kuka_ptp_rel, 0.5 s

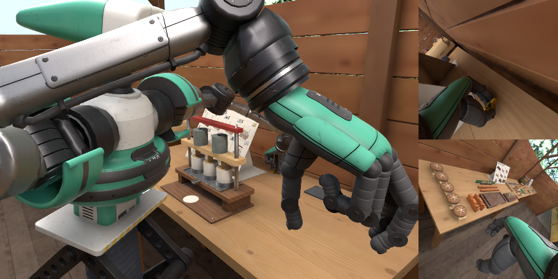R joints 131 66 -97 110 -95 81 -136, 510 -259 388, 0 0 -100, 100 -1 0, 60, tips 15 9 124, 23 84 125, 6 84 125, -10 40 66, -21 39 59. L joints 74 87 -101 63 68 -72 119, 265 763 15, 0 0 -100, 66 -75 0, 9, tips 14 -33 124, 24 -57 126, 6 -57 125, -10 -40 64, -21 -39 58. Torso joints 237. Base. Camera 504 -544 553, -38 88 -28, 92 39 -3

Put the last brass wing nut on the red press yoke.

R: PTP_REL {A1 0.01, A2 0.17, A3 0.01, A4 0.07, A5 0.02, A6 -0.02, A7 -0.07}
L: PTP_REL {A1 3.30, A2 5.39, A3 4.33, A4 10.65, A5 -4.74, A6 -7.41, A7 0.92}
L: GRIP(0.0)
L: SET_thumb({thumb_x 0.3, thumb_y -2.0, thumb_z -1.2})
L: SET_index({index_x 0.0, index_y 1.3, index_z -0.5})
L: SET_middle({middle_x -0.4, middle_y 1.8, middle_z -1.2})
L: SET_ring({ring_x 0.1, ring_y 0.2, ring_z -4.4})
L: SET_little({little_x -0.2, little_y -0.1, little_z -2.5})
